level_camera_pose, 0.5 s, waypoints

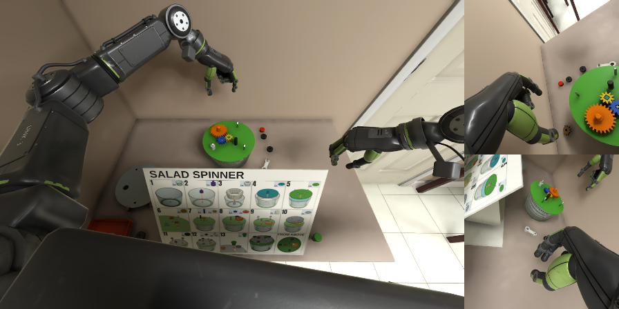R 312 410 248, -1 100 0, -87 0 50, 21, tips 15 29 125, 24 65 126, 7 65 125, -10 40 66, -21 40 59. L -35 363 510, 0 100 1, -98 0 -22, 47, tips 16 -5 125, 15 -88 126, 7 -44 74, -10 -41 66, -21 -39 59. Base. Head 9 56. Camera 604, 0 83 56, 100 0 0
R578603312499600500413500550021t500500500i500500500m500500500r500500500l500500500 L491591377500600501402500478047t500500500i500500500m500500500r500500500l500500500 B500500500 E500500

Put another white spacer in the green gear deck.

Rt500499500l499500499 L491591377500600501402500478046m500500499l499500500 B505445661 E502500
